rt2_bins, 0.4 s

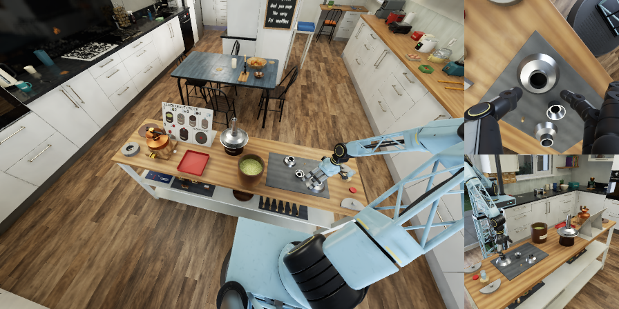R 608 -221 104, -2 4 -100, -64 76 4, 73, tips 0 -49 176, 30 123 159, 0 47 178, -30 125 157. Base. Camera 12 220 994, 58 14 -80, 23 -97 0

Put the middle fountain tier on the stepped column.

0 127 122 125 128 128 128 132 128 128 128 128 128 128 128 128 128 128 128 128 128 128 128
